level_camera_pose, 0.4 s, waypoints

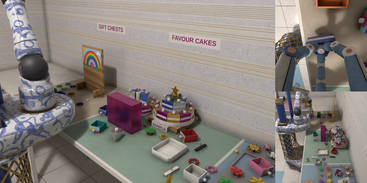R -563 529 1306, 0 100 0, 96 0 27, 12, tips 0 -14 146, 12 7 146, -12 7 146. Base. Camera 1391, 1 36 93, 100 -2 0
R359632577500600500596500527012t500500500i500500500m500500500 B500500500

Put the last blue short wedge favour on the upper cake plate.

R381622575500600500587500550000t500508496i489493494m511494494
